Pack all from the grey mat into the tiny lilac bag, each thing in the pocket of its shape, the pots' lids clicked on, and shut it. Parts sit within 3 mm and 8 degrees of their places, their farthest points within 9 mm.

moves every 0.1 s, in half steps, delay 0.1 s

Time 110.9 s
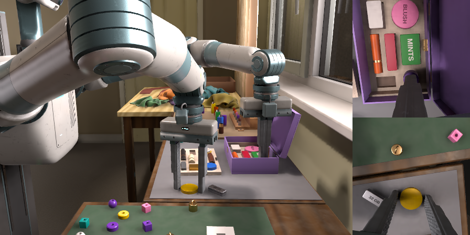C514 R509591425500600500407500537052e480497350 L563584454500600500600500503000e512511522

L497500503
L499504502
L499514502
L499524502
L497530503
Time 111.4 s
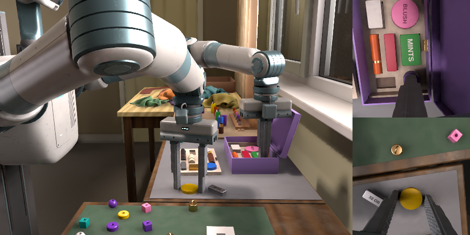C514 R509591425500600500407500537052e480497350 L563585454500600500600500503000e512512523

L499540502
L499544502
Le502520493
hold
hold
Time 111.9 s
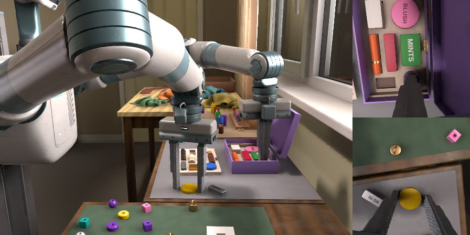C514 R509590425500600500407500537052e481497350 L563585454501600500600499503000e512512523

hold
hold
R501498502500500500484
hold
hold
